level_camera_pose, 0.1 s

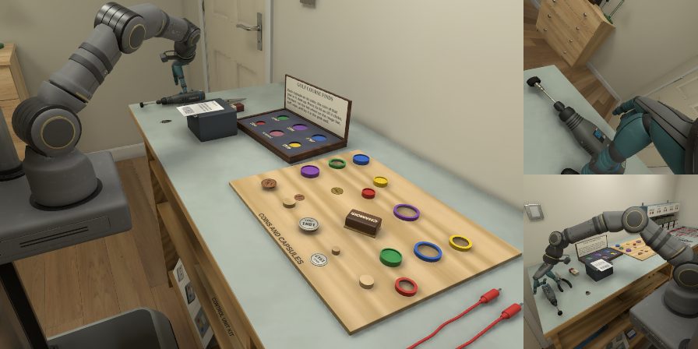R -274 399 1286, 2 100 1, -45 0 89, 61, tips 12 -11 103, 13 89 104, 5 36 63. Base. Camera 456, 0 50 87, 100 0 0
R432600571502600501455500589061t500500500i500500500m500500500 B500500500

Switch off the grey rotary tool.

R432598572502600499467501595061
